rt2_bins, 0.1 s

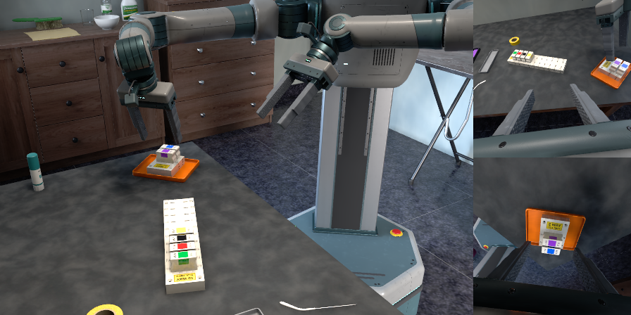R 483 -551 108, -37 6 -93, -16 -99 0, 86. L 548 -258 197, 49 -57 -66, -76 -64 -1, 72. Camera 1624 -192 614, -89 -13 -44, -13 99 -1

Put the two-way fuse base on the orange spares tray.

0 128 128 128 128 128 128 84 128 128 128 128 128 128 111
